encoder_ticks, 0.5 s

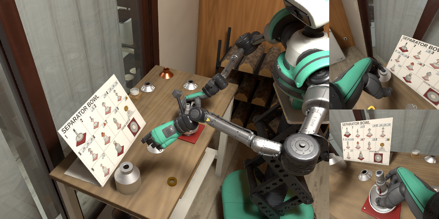R joints 37 45 -71 115 2 -52 117, 462 -30 893, 23 61 -76, 94 -35 0, 37, tips 15 11 125, 15 82 126, 6 44 73, -10 40 65, -22 41 57. L joints 59 64 -63 105 36 -52 107, 600 264 1035, 42 -47 -77, -75 -67 0, 34, tips 15 -13 124, 15 -80 125, 6 -43 74, -10 -40 66, -22 -39 59. Torso joints 337. Base. Camera 493 1097 1846, 5 -78 -63, -100 -6 -2
2469,2562,1244,3357,2071,1455,3382,37,15,11,125,15,82,126,6,44,73,-10,40,65,-22,41,57,2716,2780,1327,3243,2462,1457,3265,34,15,-13,124,15,-80,125,6,-43,74,-10,-40,66,-22,-39,59,337,0,0,2048

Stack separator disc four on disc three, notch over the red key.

2492,2689,1264,3462,2142,1464,3376,38,15,10,125,15,82,126,6,44,74,-10,40,65,-21,39,60,2717,2780,1327,3244,2463,1456,3265,34,16,-12,124,15,-81,125,6,-43,74,-10,-40,65,-21,-38,58,336,0,0,2048
